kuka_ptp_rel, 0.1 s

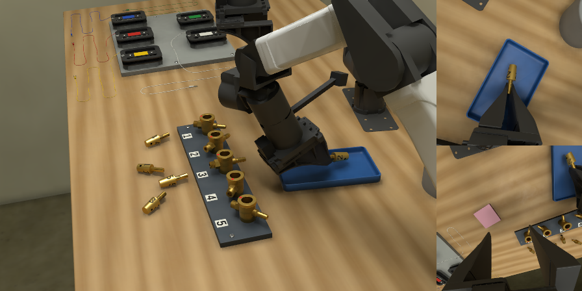R joints 4 -2 97 85 90 5, 276 -280 964, 0 1 -100, 3 100 1, 75. L joints 54 39 82 67 67 72, 200 -75 829, -39 -14 -91, -33 94 0, 7. Camera 406 805 1398, -2 -86 -51, -100 6 -6

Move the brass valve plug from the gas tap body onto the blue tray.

L: PTP_REL {A1 0.00, A2 0.37, A3 0.36, A4 -0.69, A5 -0.14, A6 -0.01}
L: GRIP(0.0)
